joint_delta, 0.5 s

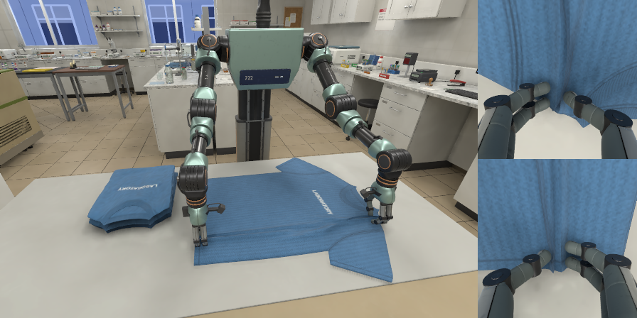R joints 47 8 31 6 -78 -7, 627 -318 816, 0 1 -100, 100 0 0, 17, tips 0 -17 143, 12 18 145, -12 18 145. L joints 45 6 35 4 -80 -5, 623 299 816, 0 0 -100, -100 0 0, 16, tips 0 16 143, 12 -17 145, -12 -17 145. Torso joints 792. Base. Camera 1187 -268 1412, -87 12 -48, 14 99 -1

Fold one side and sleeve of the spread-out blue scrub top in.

R503500493499503500483t500512495i500490498m500490498 L503500494499502500491t500493498i500506499m500507499 B500500500
